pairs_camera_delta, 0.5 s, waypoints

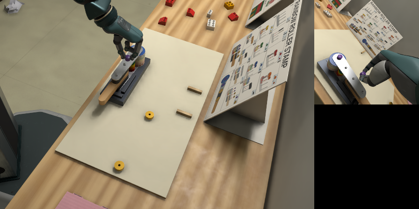R -86 -145 910, -10 63 77, 98 17 -1, 3, tips 15 32 124, 16 57 125, 7 44 63. Base. Camera 763, 10 -62 -78

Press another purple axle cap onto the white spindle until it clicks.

position x=+9 y=-33 z=+43 rotation rx=+1.1 ry=-4.2 rz=-5.3 grip=-3 thumb thumb_x=+3 thumb_y=+21 thumb_z=-8 index index_x=+4 index_y=-21 index_z=-9 middle middle_x=+0 middle_y=+0 middle_z=+0 | base forward=+0 left=+0 turn_left=+0.0
